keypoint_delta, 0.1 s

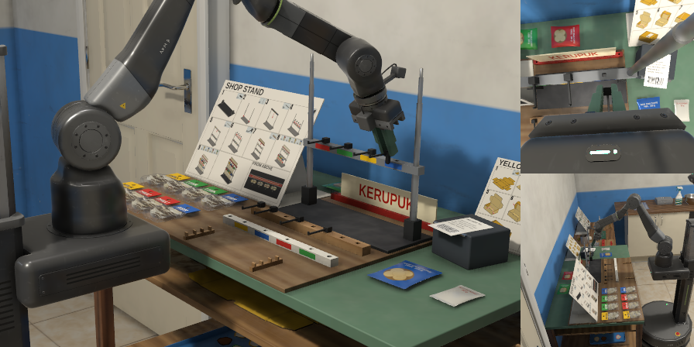R 282 397 1706, 35 89 28, 63 0 -78, 14. Base. Camera 617, 0 26 97, 100 -1 0

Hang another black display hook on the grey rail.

R518486520509500490491500512 B500500500
